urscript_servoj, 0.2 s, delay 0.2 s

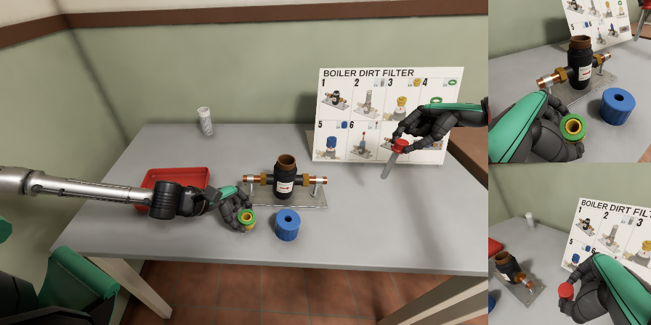R joints 73 18 -34 45 85 -84 -14, 626 -98 193, -39 46 -80, 77 64 0, 10, tips 15 29 124, 15 64 125, 7 45 62, -10 43 56, -22 42 51. L joints 99 88 -133 133 16 -24 106, 381 193 30, 6 -55 -83, -99 -11 0, 27, tips 16 -18 124, 15 -74 126, 6 -45 63, -11 -43 56, -22 -42 51. Torso joints 282. Base. Head 27 38. Camera 114 40 503, 65 36 -67, 46 -89 -4
servoj([1.2777, 0.3128, -0.5855, 0.7780, 1.4895, -1.4738, -0.2513]) # right
rq_move(227) # right
set_thumb([0.015, 0.029, 0.124]) # right
set_index([0.015, 0.064, 0.125]) # right
set_middle([0.007, 0.045, 0.062]) # right
set_ring([-0.010, 0.043, 0.056]) # right
set_little([-0.022, 0.042, 0.051]) # right
servoj([1.7343, 1.5338, -2.3179, 2.3292, 0.2818, -0.4112, 1.8483]) # left
rq_move(184) # left
set_thumb([0.016, -0.018, 0.124]) # left
set_index([0.015, -0.074, 0.126]) # left
set_middle([0.006, -0.045, 0.063]) # left
set_ring([-0.011, -0.043, 0.056]) # left
set_little([-0.022, -0.042, 0.051]) # left
set_torso([0.282])
set_base([0.000, 0.000, 0.0000])
set_head([0.4755, 0.6612])

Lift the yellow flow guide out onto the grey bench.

servoj([1.2780, 0.3131, -0.5854, 0.7792, 1.4896, -1.4743, -0.2503]) # right
rq_move(255) # right
set_thumb([0.016, 0.041, 0.121]) # right
set_index([0.017, 0.052, 0.122]) # right
set_ring([-0.010, 0.042, 0.056]) # right
servoj([1.7327, 1.5306, -2.3190, 2.3275, 0.2781, -0.4125, 1.8543]) # left
rq_move(165) # left
set_thumb([0.016, -0.012, 0.124]) # left
set_index([0.015, -0.082, 0.126]) # left
set_middle([0.006, -0.045, 0.065]) # left
set_ring([-0.011, -0.042, 0.057]) # left
set_little([-0.021, -0.041, 0.052]) # left
